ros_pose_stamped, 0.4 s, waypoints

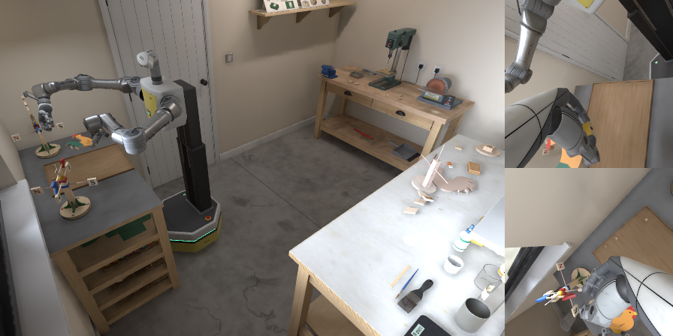R 692 -119 1271, -2 98 -20, 35 -18 -92, 21, tips 16 32 134, 25 69 135, 7 70 135, -11 43 70. L 518 -5 1123, 40 -23 -89, 59 81 6, 13, tips 16 -31 122, 18 -71 123, 7 -48 68, -11 -47 60. Base. Camera 797 1778 2081, -53 -61 -59, -76 65 0
right_pose: {position: {x: 0.6923, y: -0.1188, z: 1.2711}, orientation: {x: -0.761, y: -0.142, z: -0.105, w: 0.625}}
right_gripper: {position: 0.0208}
right_thumb: {thumb_x: 0.0156, thumb_y: 0.0323, thumb_z: 0.1337}
right_index: {index_x: 0.0254, index_y: 0.0691, index_z: 0.1353}
right_middle: {middle_x: 0.0069, middle_y: 0.0696, middle_z: 0.1347}
right_ring: {ring_x: -0.0107, ring_y: 0.0433, ring_z: 0.0702}
left_pose: {position: {x: 0.5185, y: -0.0050, z: 1.1234}, orientation: {x: 0.308, y: 0.922, z: -0.045, w: 0.231}}
left_gripper: {position: 0.0128}
left_thumb: {thumb_x: 0.0164, thumb_y: -0.0306, thumb_z: 0.1218}
left_index: {index_x: 0.0184, index_y: -0.0708, index_z: 0.1233}
left_middle: {middle_x: 0.0070, middle_y: -0.0484, middle_z: 0.0677}
left_ring: {ring_x: -0.0106, ring_y: -0.0471, ring_z: 0.0602}
base: {forward: 0.0000, left: 0.0000, turn_left: 0.000}

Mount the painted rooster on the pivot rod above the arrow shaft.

right_pose: {position: {x: 0.6131, y: -0.0902, z: 1.2323}, orientation: {x: -0.767, y: -0.127, z: -0.096, w: 0.621}}
right_gripper: {position: 0.0243}
right_thumb: {thumb_x: 0.0151, thumb_y: 0.0304, thumb_z: 0.1341}
right_index: {index_x: 0.0253, index_y: 0.0706, index_z: 0.1352}
right_middle: {middle_x: 0.0064, middle_y: 0.0710, middle_z: 0.1351}
right_ring: {ring_x: -0.0107, ring_y: 0.0433, ring_z: 0.0719}
left_pose: {position: {x: 0.5332, y: 0.0334, z: 1.1734}, orientation: {x: 0.225, y: 0.936, z: -0.079, w: 0.259}}
left_gripper: {position: 0.0000}
left_thumb: {thumb_x: 0.0174, thumb_y: -0.0474, thumb_z: 0.1167}
left_index: {index_x: 0.0201, index_y: -0.0549, index_z: 0.1161}
left_middle: {middle_x: 0.0070, middle_y: -0.0479, middle_z: 0.0681}
left_ring: {ring_x: -0.0106, ring_y: -0.0464, ring_z: 0.0603}
